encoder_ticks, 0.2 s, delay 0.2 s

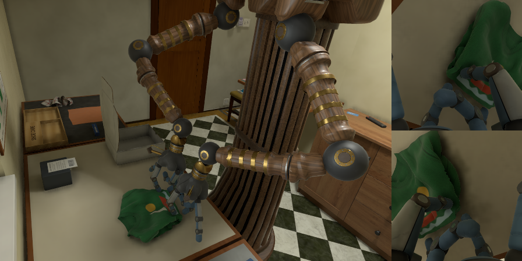R joints 5 70 -130 102 35 -59 -64, 477 123 803, 29 15 -95, -94 -13 -31, 32, tips 0 -24 177, 146 0 157, 0 27 179, 26 0 113. L joints 88 56 -137 121 21 -63 -113, 457 269 804, 31 -6 -95, 94 13 31, 32, tips 0 24 176, 146 0 157, 0 -27 179, 26 0 113. Torso joints 503. Base. Camera 759 968 1568, -38 -80 -47, -92 38 9
2109,2850,569,3209,2451,1378,1318,32,0,-24,177,146,0,157,0,27,179,26,0,113,3048,2685,485,3419,2283,1331,762,32,0,24,176,146,0,157,0,-27,179,26,0,113,503,0,0,2048

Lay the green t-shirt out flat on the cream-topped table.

2115,2878,585,3234,2502,1368,1302,32,0,-25,177,145,0,158,0,28,178,25,0,113,3042,2701,513,3449,2327,1301,757,32,0,24,177,145,0,157,0,-27,179,25,0,113,504,0,0,2048
